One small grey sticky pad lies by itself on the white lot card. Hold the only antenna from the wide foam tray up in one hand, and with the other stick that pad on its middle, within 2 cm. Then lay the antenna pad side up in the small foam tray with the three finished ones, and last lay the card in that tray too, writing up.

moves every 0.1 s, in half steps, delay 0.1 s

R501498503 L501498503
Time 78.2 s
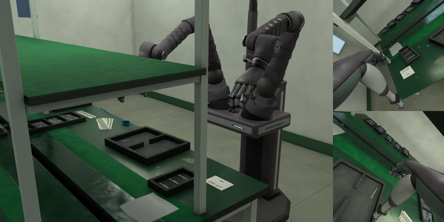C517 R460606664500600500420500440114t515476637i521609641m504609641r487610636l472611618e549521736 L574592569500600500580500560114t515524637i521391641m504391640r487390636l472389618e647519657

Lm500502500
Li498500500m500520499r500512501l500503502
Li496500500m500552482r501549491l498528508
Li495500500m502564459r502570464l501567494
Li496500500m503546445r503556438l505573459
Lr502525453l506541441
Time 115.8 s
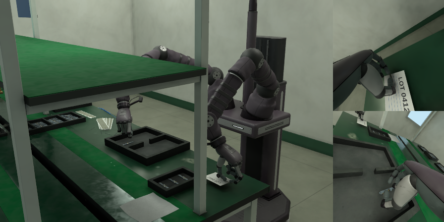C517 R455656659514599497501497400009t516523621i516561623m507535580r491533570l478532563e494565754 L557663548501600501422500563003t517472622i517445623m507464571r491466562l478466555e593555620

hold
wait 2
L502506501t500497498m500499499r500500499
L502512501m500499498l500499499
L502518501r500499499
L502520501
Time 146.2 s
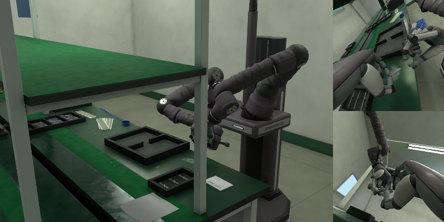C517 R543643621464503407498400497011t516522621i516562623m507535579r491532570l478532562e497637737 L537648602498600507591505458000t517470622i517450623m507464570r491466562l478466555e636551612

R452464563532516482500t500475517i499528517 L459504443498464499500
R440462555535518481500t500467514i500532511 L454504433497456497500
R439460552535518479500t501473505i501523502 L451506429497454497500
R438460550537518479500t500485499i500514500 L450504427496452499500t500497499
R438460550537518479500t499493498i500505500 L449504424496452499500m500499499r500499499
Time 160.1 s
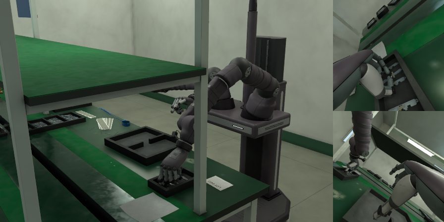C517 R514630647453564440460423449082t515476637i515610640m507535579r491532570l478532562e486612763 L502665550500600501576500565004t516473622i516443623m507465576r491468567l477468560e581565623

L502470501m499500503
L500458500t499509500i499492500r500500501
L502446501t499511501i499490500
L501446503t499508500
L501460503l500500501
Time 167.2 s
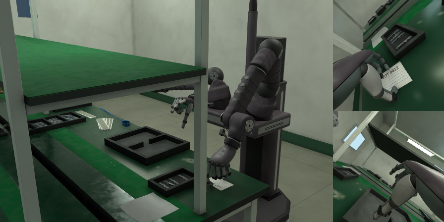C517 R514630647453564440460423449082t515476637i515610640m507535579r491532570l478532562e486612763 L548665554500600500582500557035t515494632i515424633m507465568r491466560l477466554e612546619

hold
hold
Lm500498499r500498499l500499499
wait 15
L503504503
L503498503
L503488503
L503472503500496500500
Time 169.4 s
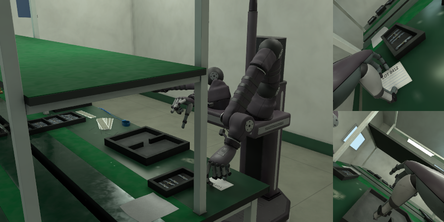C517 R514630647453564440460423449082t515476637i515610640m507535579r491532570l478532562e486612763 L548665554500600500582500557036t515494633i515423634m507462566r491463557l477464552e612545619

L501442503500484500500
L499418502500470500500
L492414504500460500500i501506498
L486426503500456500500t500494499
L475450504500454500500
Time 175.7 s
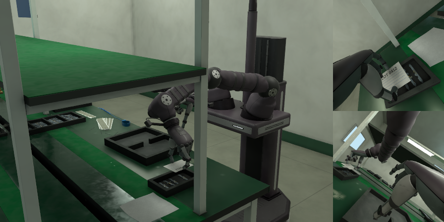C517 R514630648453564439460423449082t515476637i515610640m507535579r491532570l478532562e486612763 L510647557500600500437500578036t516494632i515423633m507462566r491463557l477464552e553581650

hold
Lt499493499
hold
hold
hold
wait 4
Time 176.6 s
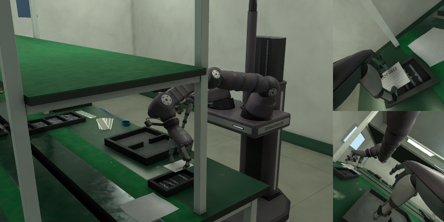C517 R514630648453564439460423449082t515476637i515610640m507535579r491532570l478532562e486612763 L510647557500600500437500578036t515494632i515423633m507462566r491463557l477464552e553581650

hold
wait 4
L502504501495500507500
L500510500491500514500
L500518500481500523500
L500522500477498530500
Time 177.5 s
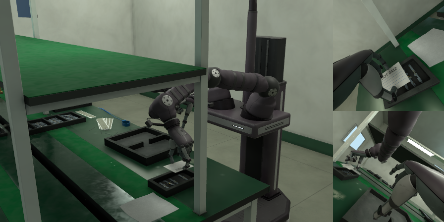C517 R514630647453564439460423449082t515476637i515610640m507535579r491532570l478532562e486612763 L509648557496600497437499578036t515494632i515423633m507462566r491463557l477464552e553579654

L502528501474498531500
L502530501477498530500
L502532501484500522500
L502530501
L502522501496500505500
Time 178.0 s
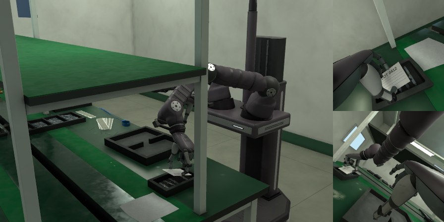C517 R514630648453564439460423449082t515476637i515610640m507535579r491532570l478532562e486612763 L508654556478596483437500577036t515494632i515423633m507462566r491463557l477464552e550577664

L502516501
L502508501
hold
hold
hold
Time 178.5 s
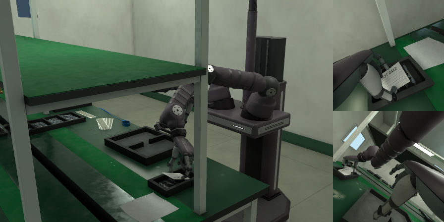C517 R514630648453564439460423449082t515476637i515610640m507535579r491532570l478532562e486612763 L508657556476595481437500577036t515494632i515423633m507462566r491463557l477464552e549578666

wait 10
Lt500495500i500505498
Lt500499500i500501500
Lt500501502i500499502
Lt500503505i500497506
hold
Li500497502m500502506r500502505l500502504
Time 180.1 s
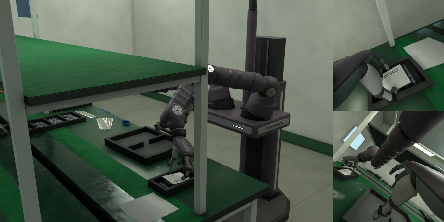C517 R514630648453564439460423449082t515476637i515610640m507535579r491532570l478532562e486612763 L508657556476595481437500577038t515495634i515421636m507462566r491463557l477464552e549578665

Lt499501501m500502508r500503507l500503506
L502500501t499503500i500498499
L502498501i500498500
L502490501t500504500i500498500
L504474501t501504500i500497500
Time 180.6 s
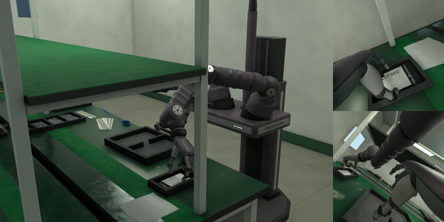C517 R514630648453564439460423449082t515476637i515610640m507535579r491532570l478532562e486612763 L508657556476595481437499577040t514497637i515419637m507464573r491466564l477467558e549578665

L506446502
L513420505498502499500t499503502i500492503m500501502r500501502l500501502
L529404508499512497500t502517503i500481503m500501504r500501504l500501503
L547404511499522496500t500523500i500477502m500500505r500501504l500501503
L564424510498534493500t501517498r500501503l500500503
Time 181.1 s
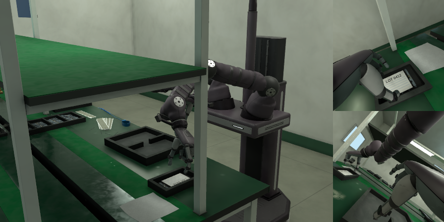C517 R514630648453564439460423449082t515476637i515610640m507535579r491532570l478532562e486612763 L511644557476595481439500580063t516512640i515402641m507465577r491467567l477468560e552567669

L575448510499542491500t499508498i500493500m500500502
L581464510500546489500r500500501
L582470508500548489500
L581470510498548489500
L581472510498548489500
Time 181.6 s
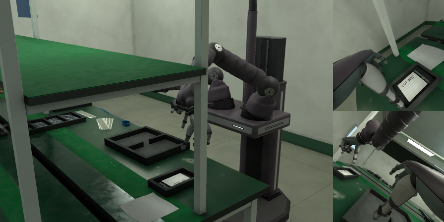C517 R514630648453564439460423449082t515476637i515610640m507535579r491532570l478532562e486612763 L526634559478597488466504594082t515525637i515391641m507465579r491468569l477468562e563548672

L581472510497548490500
L581472510499548491500
L581472510499548491500
L581472510500548489500
L580472509500546489500
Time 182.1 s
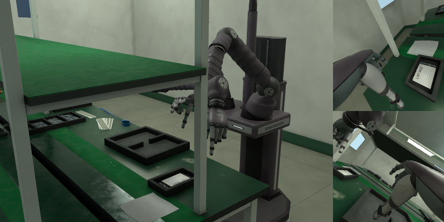C517 R514630648453564439460423449082t515476637i515610640m507535579r491532570l478532562e486612763 L542629561482598494500507600082t515525637i515391641m507465579r491468570l477468562e581531668

L573474509499544491500
L557480508498534493500
L540486506499524496500
L522492504499514497500
L512494502
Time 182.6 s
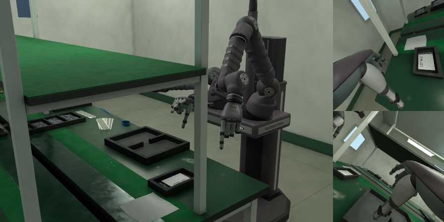C517 R514630647453564439460423449082t515476637i515610640m507535579r491532570l478532562e486612763 L554625563486599497525507597082t515525637i515391641m507465579r491468570l477468562e597523663

hold
hold
hold
hold
hold
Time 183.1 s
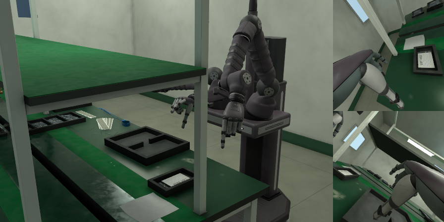C517 R514630647453564439460423449082t515476637i515610640m507535579r491532570l478532562e486612763 L556624563487599497528507596082t515525637i515391641m507465579r491468570l477468562e600522662

hold
hold
hold
hold
hold
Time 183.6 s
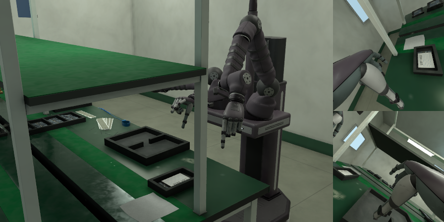C517 R514630647453564439460423449082t515476637i515610640m507535579r491532570l478532562e486612763 L556624563486599497528507596082t515525637i515391641m507465579r491468570l477468562e600522662

hold
hold
hold
hold
hold
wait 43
done
